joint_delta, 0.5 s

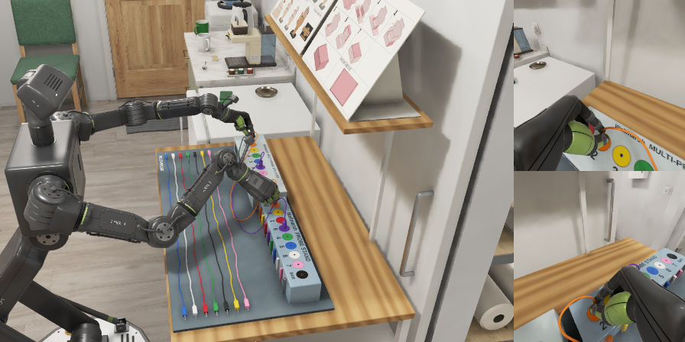R joints 64 3 -40 69 4 -85 97, 706 -64 120, 46 36 -81, 62 -79 0, 0, tips 16 40 125, 16 55 126, 6 43 68, -10 41 61, -21 40 54. L joints 72 44 -58 71 42 -63 89, 710 347 119, 45 -36 -81, -62 -78 0, 0, tips 16 -39 125, 16 -55 126, 6 -44 68, -10 -41 61, -22 -40 55. Torso joints 416. Base. Camera 342 -1471 1148, 18 82 -54, 98 -20 2

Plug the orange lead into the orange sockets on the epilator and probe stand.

R504501500501505490491507t499491499i499507499m500501502r500499503l500500503 L502502499503502494495505t499508499i499492499m500502505r500500504l500500502 B500500500
